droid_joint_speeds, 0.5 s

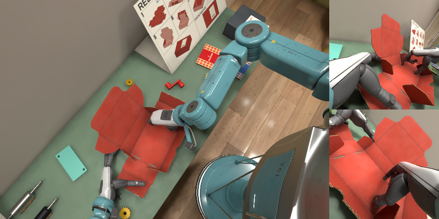R joints 80 30 -88 114 33 -81 79, 506 -58 16, 1 1 -100, 99 15 1, 37, tips 15 11 124, 15 83 125, 6 44 73. L joints 54 36 -48 73 115 -58 -3, 541 107 26, -45 -75 -48, -87 49 5, 96, tips 15 27 114, 21 -121 113, 4 -123 113. Torso joints 223. Base. Camera 417 109 770, 13 -29 -95, -91 -42 0

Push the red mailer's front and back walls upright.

[0.00, 0.00, 0.00, 0.00, 0.00, 0.00, 0.00, 0.59, 0.000, 0.000, 0.000, 0.000, 0.000, 0.000, 0.000, 0.000, 0.000, -0.40, 0.37, -0.21, 0.99, -0.87, 1.21, 1.01, 0.00, 0.000, 0.001, 0.000, -0.001, 0.000, 0.001, 0.000, 0.001, 0.001, 0.000, 0.000, 0.000, 0.000]
